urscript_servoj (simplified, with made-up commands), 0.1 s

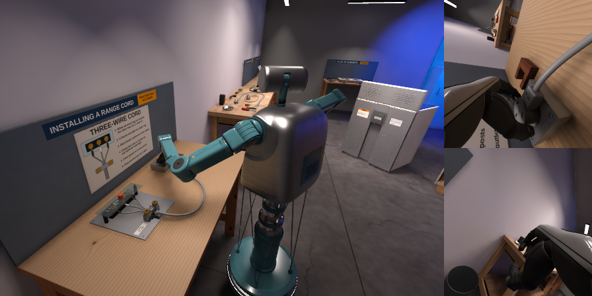R joints 43 109 -93 122 -71 -45 164, 376 -499 132, 65 2 -76, 76 -16 64, 18, tips 17 23 106, 17 70 108, 6 44 75. L joints 42 47 -33 84 57 -50 -49, 611 360 69, 43 32 -84, -58 82 1, 60, tips 15 -9 124, 23 -86 126, 6 -82 125. Torso joints 346. Base. Camera -474 868 723, 65 -61 -45, -67 -74 4
right: servoj([0.7511, 1.8999, -1.6205, 2.1276, -1.2321, -0.7880, 2.8646])
right: rq_move(206)
right: set_thumb([0.017, 0.023, 0.106])
right: set_index([0.017, 0.070, 0.108])
right: set_middle([0.006, 0.044, 0.075])
left: servoj([0.7356, 0.8168, -0.5730, 1.4627, 0.9937, -0.8750, -0.8622])
left: rq_move(96)
left: set_thumb([0.015, -0.009, 0.124])
left: set_index([0.023, -0.086, 0.126])
left: set_middle([0.006, -0.082, 0.125])
set_torso([0.346])
set_base([0.000, 0.000, 0.0000])

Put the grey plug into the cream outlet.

left: servoj([0.7474, 0.8274, -0.5698, 1.4731, 1.0145, -0.8935, -0.8734])
left: rq_move(61)
left: set_thumb([0.015, -0.003, 0.124])
left: set_index([0.024, -0.091, 0.126])
left: set_middle([0.006, -0.090, 0.125])
